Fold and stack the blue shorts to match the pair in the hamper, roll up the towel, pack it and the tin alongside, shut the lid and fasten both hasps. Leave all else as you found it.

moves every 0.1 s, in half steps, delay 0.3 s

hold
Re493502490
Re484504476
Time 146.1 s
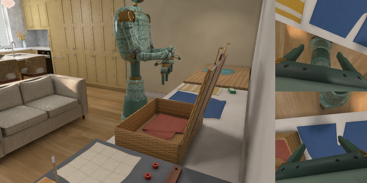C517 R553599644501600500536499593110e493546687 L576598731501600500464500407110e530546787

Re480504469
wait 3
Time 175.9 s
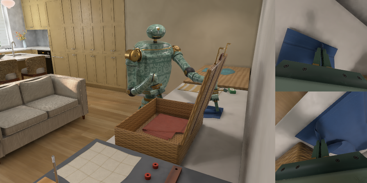C517 R545637619534593486578481560004e484626671 L647643597519594470468477408005e611586681

L500500500
L500500500500498500500
hold
hold
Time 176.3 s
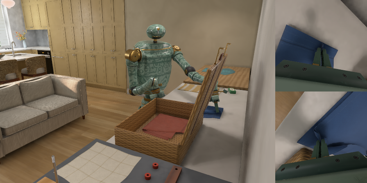C517 R543645617530594484583482554004e488626678 L647645597518594471474476407005e611584680

hold
hold
R500500502500500500526 L500500502500500500525
hold
hold
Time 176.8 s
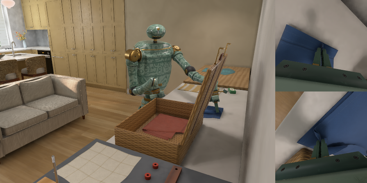C517 R543645617530594484583483554004e488626678 L647645597518594471474476406005e611583680

R500498500
R498498500 L498498498
R496500498 L498498496
R496500498 L497496494
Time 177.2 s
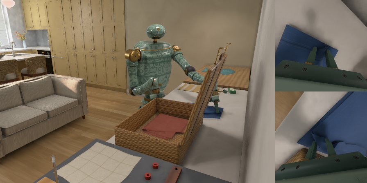C517 R543645617530594484583482554030e488626678 L647645597518594471474476406030e611584680

R496500498 L497496492
hold
L498498498
hold
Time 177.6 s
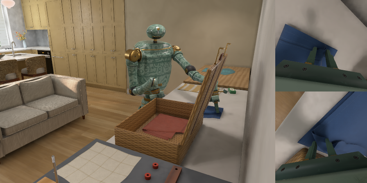C517 R543645617530594484583483554030e487626678 L646645596518594471474476406030e612582679

hold
R494500499498500498500 L498500496496500498500
R488502499495500493500 L495504489490500497500
R486504498495500489500 L493504487489502495500
R486504498495500489500 L493502487487502494500
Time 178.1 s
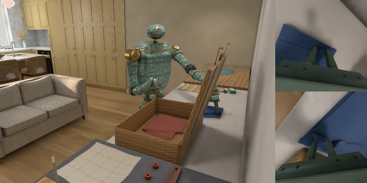C517 R543645617530594484583483554030e487626678 L646645595518594471474476406030e612579678

R486504496493500491500 L494502485487500494500
R486502496493500491500 L494504485489500495500
R484500496 L492504483489500495500
R481500494500502500500 L492504481486500496500
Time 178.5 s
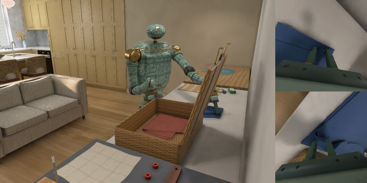C517 R540646616536591481581479554030e487626684 L645645593521591464473470409030e610585680

R479500489e500500496 L492504479486502496500
R479500489e506500497 L491506477486502496500
R477502489502500502500e504500496 L489508475488500497500
R475502487e503500494 L489508475488500497500
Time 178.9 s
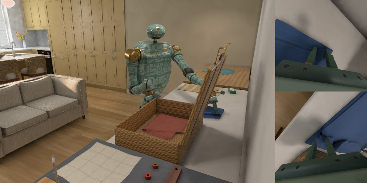C517 R537646615539589478581478554030e487626687 L644646589524587456471463411030e608588681

R478500485e503500492 L489510475486500498500
R479500487e501502492 L491510477486500498500
R481500490500500502500e497502492 L492510481488502497500
R483502490502500502500e493500491 L492512483488502497500
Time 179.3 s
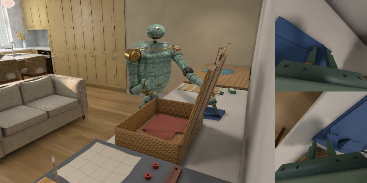C517 R532646613539590479581478554030e488626687 L642645584527582449469457415029e608586680

R487500492e497500494 L493512487486500498500
R488500497502500502500e502500498 L495512493488500499500
R490496501502500504500e502500496 L494508499496504498500
R492490501503500506500e495500487 L492502503504508496500
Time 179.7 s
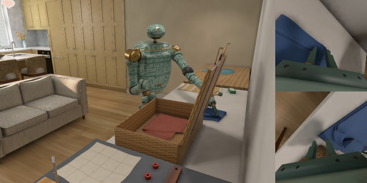C517 R528646611538590479581478554030e487626685 L641645579529576441467450420029e607584679

R492482503505500509500 L489490507507508495500
R493474505505500509500 L487476509507508495500
R493466505503500506500 L485462510509510495500
R495462507503500506500 L484454512509510495500
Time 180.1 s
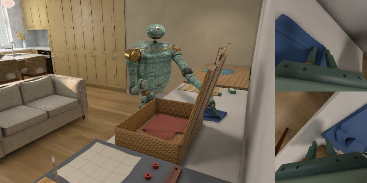C517 R525646610535592481582480554030e487626684 L639644578530573438464449422029e606588681

R497458508505500507500 L482452514509508495500
R499460508505500507500e443486433 L484452514507508495500
R499474506e457488453 L491468509
R500490504e482494482
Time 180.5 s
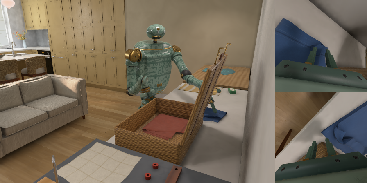C517 R524639612530594483583483553030e480626676 L636638580528575441457455422030e604593684

Re498498496 L500500502502500500500
hold
hold
L495500507504506498503
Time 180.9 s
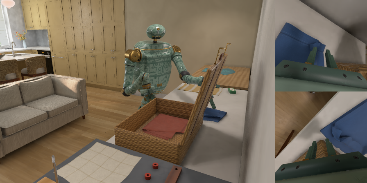C517 R524634613527595485583485553030e472624667 L634631582528576442453458422030e602595685

L490500517506512497507
L487500523510514497500
L485500524510516497505
L483502524513520495500
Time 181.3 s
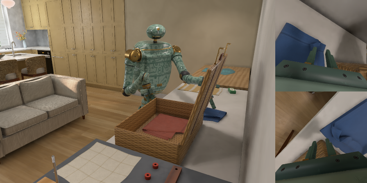C517 R524634613527595485583484553030e472624667 L634631583527577443451460423033e602595685

L483504528515520496506
L480502530515522496500
L480502530515524496506
L480502530517524496500e501508508
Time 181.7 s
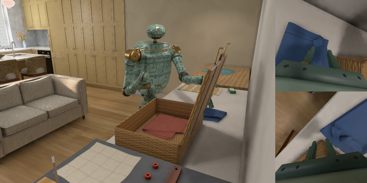C517 R524634613527595485583484553030e472624667 L630632588523581446441467426042e601599687

L478504532519526496507e501506506
L476504531519526496500e505506507
L474504531519528494506e511504507
L474506531519528494500
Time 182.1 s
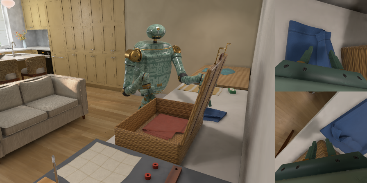C517 R524634613527595485583484553030e472624667 L626632594517586451428477434054e600601689

L474504531519528494507
L472506529519530496500
L472506529521530494507
L473506527521530494500
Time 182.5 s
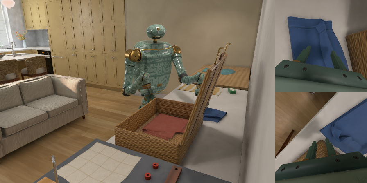C517 R524634613527595485583484553030e472624667 L621633600512591460416488448067e601602691

L471504523519530496505e498494496
L471506521516530498500e502496498
L473510521514530498505
L473512521514532500500
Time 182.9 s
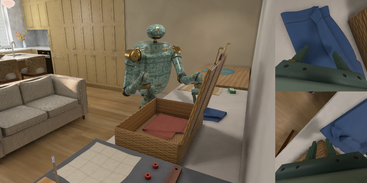C517 R524634613527595485583484553030e472624667 L615635606508595471406498466081e598603690

L472512519512532499505
L474514517512530499500e504500500
L476516517512530499504e512500501
L478518518512528499500e508498501
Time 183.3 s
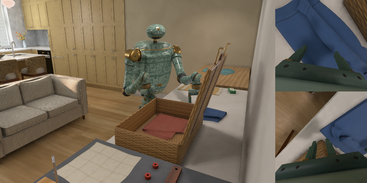C517 R524634613527595485583484553030e472624667 L610637610504598481401502488091e598603690

L476518517512526501504
L478516516510524501500
L480516512510524501503
L480518512508522499500
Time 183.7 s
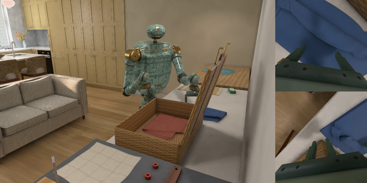C517 R524634613527595485583484553030e472624667 L604640614502599489401503511100e599603691

L483514510508520499503
L485514510508518499500
L487510507506516501500
L493506505
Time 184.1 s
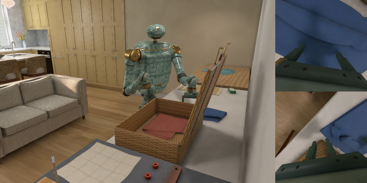C517 R524634613527595485583484553030e472624667 L600644616500600496404501528107e598602690

hold
L500500502500500500500
hold
hold
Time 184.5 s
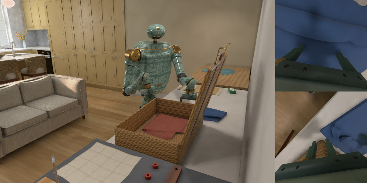C517 R524634613527595485583484553030e472624667 L597646618500600500408500538110e597602690

L500500500
L500502500
L500504500
L500504500
L500504500
L500504502
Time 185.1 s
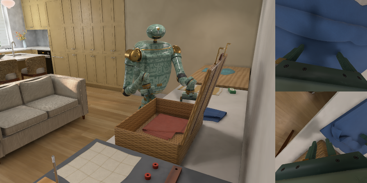C517 R524634613527595485583484553030e472624667 L597647618500600500408500538110e597602690

L500504502
L500504500
L500504500
hold
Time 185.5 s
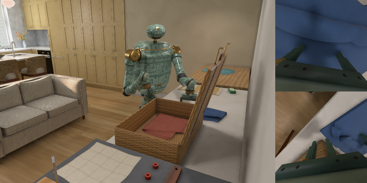C517 R524634613527595485583484553030e472624667 L597648618500600500408500538110e597602690

L500504502
L500504500
L500504500
L500498502
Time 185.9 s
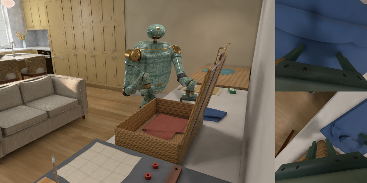C517 R524634613527595485583484553030e472624667 L597649618500600500408500538110e597602690

L500498502
hold
hold
hold
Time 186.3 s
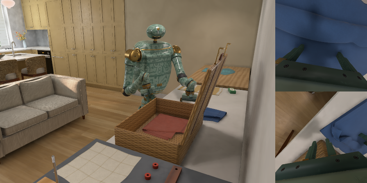C517 R524634613527595485583484553030e472624667 L597649618500600500408500538110e597602690

hold
L496498496
L493496489
L492496485
L490498481
L489498477
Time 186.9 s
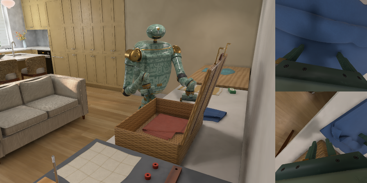C517 R524634613527595485583484553030e472624667 L597649617500600500408500538110e597602690

L487498474
L485500472
L485500470
L485498472
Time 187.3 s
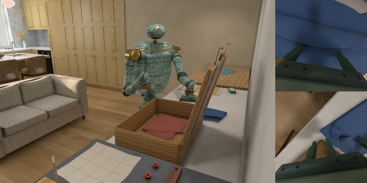C517 R524634613527595485583484553030e472624667 L595649613500600500408500538110e596598686

L487498474
L487498474494500501500
L489498477490502503500
L490498479489500505500
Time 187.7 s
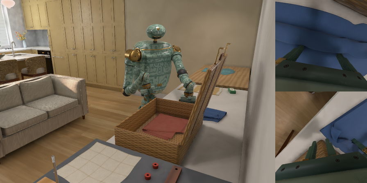C517 R524634613527595485583484553030e472624667 L592649607500600501408500538110e594590680

L490498479489500505500
L490498479489500505500
L490498481490500503500
hold
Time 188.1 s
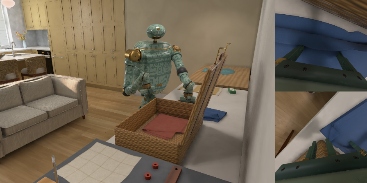C517 R524634613527595485583484553030e472624667 L590649602498600495408500538110e593585677

L498498496496500502500
L500498500
hold
hold
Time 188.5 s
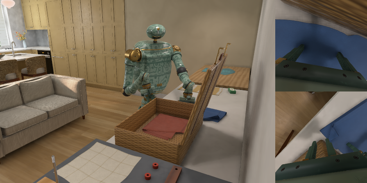C517 R524634613527595485583484553030e472624667 L588648599496599489408501539110e593585677

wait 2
R523494513497504506493 L503494506502500500500
R546488523497508512486 L507488511504502498500
R556486525496508514500 L510482515
R554490520496508514493e504480430 L512480518504502498500
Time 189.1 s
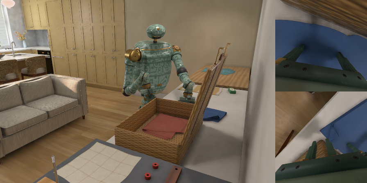C517 R524634613527595485583484553030e472624667 L588648599496599488408500538110e593586677

R552494518494508513500e500470415 L514480520e519516512
R549496514497510512500e504464412 L516480520504502498497
R551500510e526478447 L519476524506504499500
R556506505502502498500e546500489 L521474529506504499496
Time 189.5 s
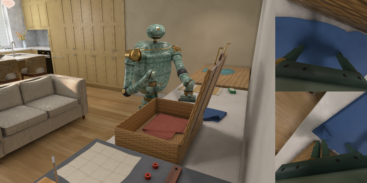C517 R534632618517597481587494548008e474621657 L590645602496600491408500540110e595589679

R558512503503498494500 L523470531508504497500
R554516502503498494493 L524470533508504497497e513512510
R544520501505498495500 L524472535508504497500e521512512
R532524502503500494500 L520474537508506497496e525510513
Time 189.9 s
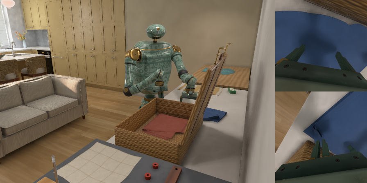C517 R545632620511597479590499544008e479617645 L594640606497600494409500542103e598592682

R516530500501500494500 L516476534e527510513
R504534500498500496500e520522573 L512480532502504498496e528510517
R498538500496500496500e523522581 L511484529e530510518
R496538498494500497500e525516581 L509486527502504500497e534506516
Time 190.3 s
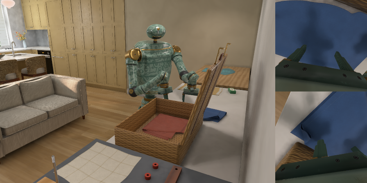C517 R555636620515597482589495545000e489621652 L599634614499600499410500545096e602595685

R492528497494500497500e519510563 L509488525502504500500e533502514
R488514497e509504545 L508488521502504500497e529500511
R482504496496500498500e500504534 L504490517e525498509
R476500497495500495500e492504531 L502492514500504502497e525496507
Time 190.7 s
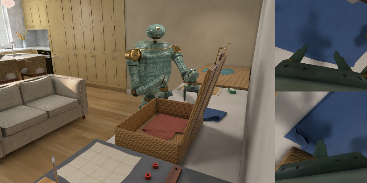C517 R555644620518597481589493545000e493625668 L601631620500600500412500547089e608598689

R468498496495500495500e483504528 L502492514e525496507
R464500498494500497500e477504523 L502492514500502500497e523494507
R462500498496500498500 L503492512502502500500e524492505
R462500496496500498500e483502526 L505494513e526492505
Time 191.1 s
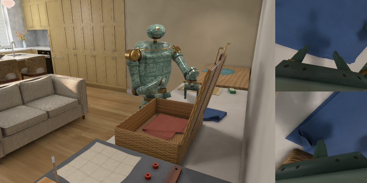C517 R552646619520595478589492545000e493626676 L602629623500600500413500549083e614597691

R462498496496500498500 L505494513500502500500e525492507
R464498496 L504494515500504500497e525492509
R464498494498500498500 L502494514e523492509
R464500494 L502496514500502500500e523492509
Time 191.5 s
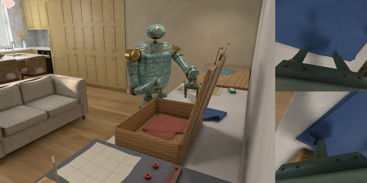C517 R544646618522594475588491546000e489626681 L603628626500600501414500551080e619596693

R466500494498500500500 L504496515500502500500e523492509
R470498496498500500500e496500518 L504496515500504500497e521490509
R476496499500496500500 L503496512e521490507
R483492504502492502500 L503496512500504500500e519490506
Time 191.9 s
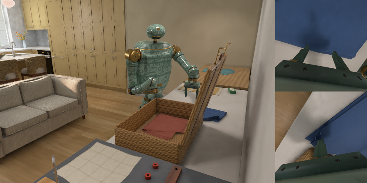C517 R537646616524593474588490546000e484626683 L604627629500600500415500552077e624595695

R485478506505488507500 L501498512e517490506
R489462507509484509500 L501498510500504502496e515490506
R491448507509482509500 L501498510e515490506
R493444505509482509500 L501496510500504500500e516490504
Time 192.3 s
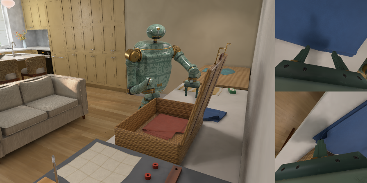C517 R532645616524593474587491549000e482626684 L604626632501600500416500555074e629593697

R496462504507488507500
hold
hold
hold
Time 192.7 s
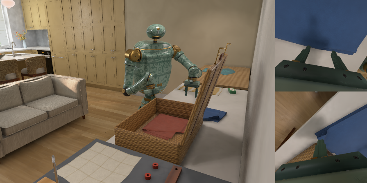C517 R530635617521596482581494558000e471623666 L604626634500600500418500557070e632591698

R500498500
R500488500e518498516 L498490500e516466498
R500474502e538490533 L498474502e529428497
R500458502e542476537 L502456502e528406499
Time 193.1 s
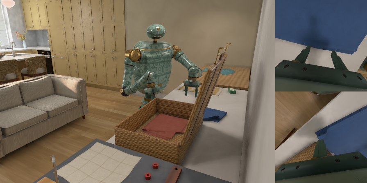C517 R529634618520597484580494560000e470622661 L604626634500600500418500557070e632591698

R500448502e520460514 L502446502e520402500
R500444500e495448491 L500440500e514404502
R500448502500500500500e493450493 L498446500e506418503
R500452502e500454502 L500452500e502428502
